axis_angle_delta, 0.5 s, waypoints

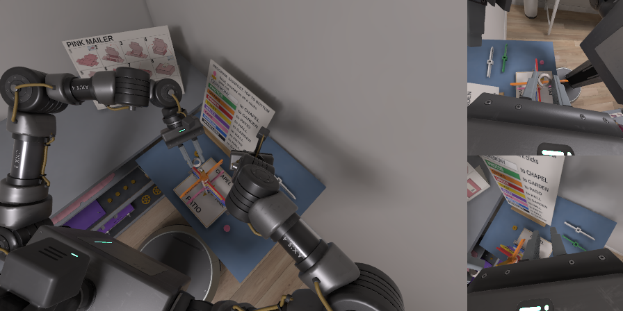R 530 -197 334, 55 18 -82, 31 -95 0, 22. L 444 -58 336, -44 -56 -71, -79 61 1, 27. Base. Camera 264 -249 961, 36 14 -92, 40 -91 2

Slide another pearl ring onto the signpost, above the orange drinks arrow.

right position: 0.0 0.0 0.0
left position: -0.8 -1.6 -2.1; rotation: -0.66 -0.30 0.69 0.7; gripper: 0.0
base: 0.0 0.0 0.0
